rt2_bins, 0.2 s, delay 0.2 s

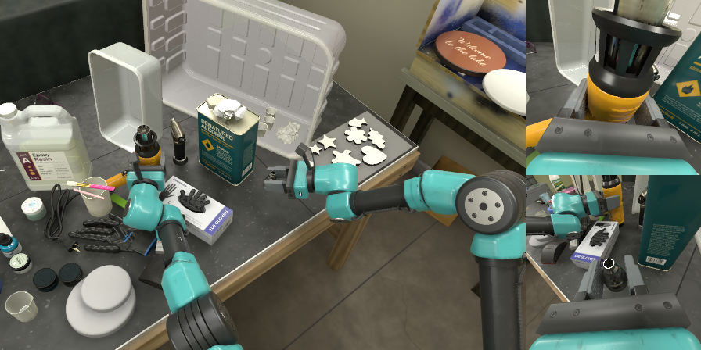R 755 -159 151, 67 68 -29, 72 -70 2, 35. L 1009 83 117, 86 -50 -5, -50 -87 1, 67. Camera 220 333 1045, 48 -41 -77, -56 -82 9

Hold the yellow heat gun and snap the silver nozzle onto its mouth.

0 139 146 156 132 121 124 187 125 127 128 130 121 128 100
